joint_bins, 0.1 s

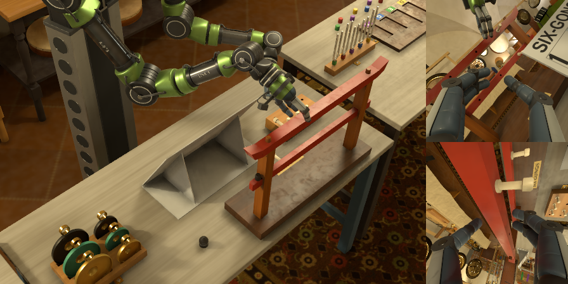R joints -23 24 98 -25 -63 -129, 694 -3 384, 46 28 -84, -86 39 -34, 52, tips 0 -35 145, 12 34 146, -12 34 146. L joints 25 -1 86 67 -92 -54, 542 178 259, 71 -69 14, -34 -52 -78, 24, tips 0 21 145, 12 -20 146, -12 -20 147. Torso joints 693. Base. Camera 1161 -1202 1587, -37 58 -72, 84 54 1

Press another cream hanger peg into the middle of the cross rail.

128 128 126 128 129 129 105 128 128 128 128 128 128 128 128 128 137 120 124 135 134 134 48 128 128 128 128 128 128 128 128 128 128 128 128 128
